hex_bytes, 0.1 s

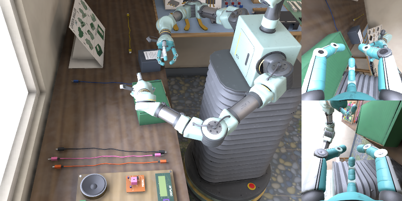R 108 911 1240, 3 31 -95, 27 92 30, 30, tips 0 -23 147, 20 11 146, -20 12 147. L -14 931 1091, -10 37 92, -23 -91 34, 37, tips 0 27 147, 23 -13 146, -23 -14 146. Base. Camera 1892, 2 69 72, 100 -3 0

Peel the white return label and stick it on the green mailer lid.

80988F72286186A6B8C988008008008008008008008008007FE802804800800800BB8800800800800800800800800800800800800
